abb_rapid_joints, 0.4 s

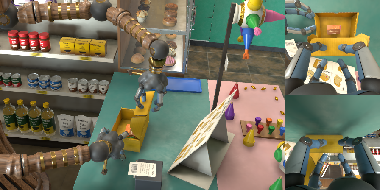R joints 24 54 -80 70 106 -61 -119, 708 138 65, -16 82 -56, -77 25 59, 60, tips 0 -40 179, 39 0 179, 0 40 179, -40 0 179. L joints 36 94 -99 69 101 -88 -2, 810 280 225, -11 -2 -99, -82 56 8, 60, tips 0 40 179, 39 0 178, 0 -40 179, -40 0 179. Torso joints 336. Base. Camera 1255 -924 1140, -31 77 -56, 92 39 3
T_ROB_R: MoveAbsJ [24.3,54.1,-80.1,70.4,106.0,-60.6,-118.8], vmax, fine, tool0;
T_ROB_R: g_MoveTo 60.1;
T_ROB_R: Set_thumb [0.0,-39.7,178.6];
T_ROB_R: Set_index [39.4,0.1,178.7];
T_ROB_R: Set_middle [0.0,40.0,179.0];
T_ROB_R: Set_ring [-39.6,-0.1,178.8];
T_ROB_L: MoveAbsJ [35.6,93.8,-99.3,68.5,101.0,-87.5,-2.4], vmax, fine, tool0;
T_ROB_L: g_MoveTo 60.3;
T_ROB_L: Set_thumb [0.0,39.7,178.8];
T_ROB_L: Set_index [38.7,0.0,178.0];
T_ROB_L: Set_middle [0.4,-40.2,178.7];
T_ROB_L: Set_ring [-39.7,-0.2,178.6];
Set_torso [335.9];
Set_base [0.0,0.0,0.0];

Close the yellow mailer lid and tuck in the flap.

T_ROB_R: MoveAbsJ [24.1,54.4,-80.7,70.3,105.2,-60.4,-118.1], vmax, fine, tool0;
T_ROB_R: g_MoveTo 45.1;
T_ROB_R: Set_thumb [0.0,-38.8,178.8];
T_ROB_R: Set_index [39.6,0.1,178.8];
T_ROB_R: Set_middle [8.5,33.9,177.0];
T_ROB_R: Set_ring [-36.3,-9.2,177.8];
T_ROB_L: MoveAbsJ [40.7,93.2,-99.8,80.4,95.9,-81.9,4.7], vmax, fine, tool0;
T_ROB_L: g_MoveTo 61.0;
T_ROB_L: Set_index [40.5,-0.2,179.2];
T_ROB_L: Set_middle [0.4,-41.0,179.5];
T_ROB_L: Set_ring [-40.1,-0.2,178.6];
